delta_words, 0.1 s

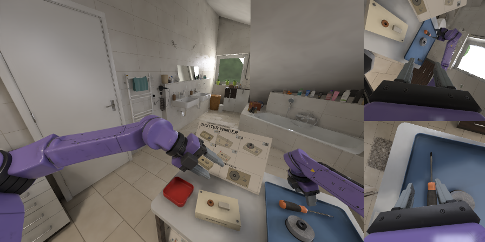R 546 512 373, 43 90 -4, -10 0 -100, 54. L 94 275 291, 79 62 3, 62 -79 1, 50. Base. Camera 589, 0 38 93, 100 0 0

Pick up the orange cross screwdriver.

R left 16 down 9 near 1 tipaway 1 cw 8 tipleft 5 L right 1 near 1 tipnear 1 close 3 B500500500
